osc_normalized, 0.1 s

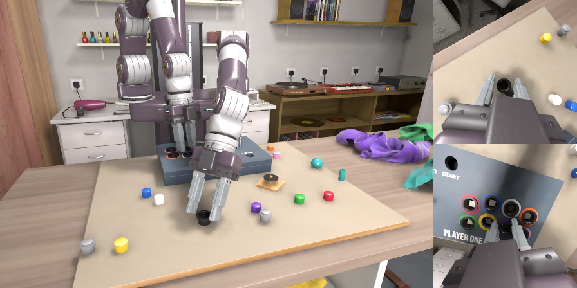R 389 -65 73, 12 6 -99, 44 -90 0, 30. L 677 -85 40, 39 -37 -84, -69 -72 0, 43. Base. Camera 1133 -192 353, -90 26 -34, 28 96 0

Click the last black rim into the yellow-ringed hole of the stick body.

[0.000, 0.000, 0.000, 0.000, 0.000, 0.000, 0.99, 0.000, -0.001, 0.003, 0.000, 0.000, 0.000, 0.94, 0.000, 0.000, 0.000]
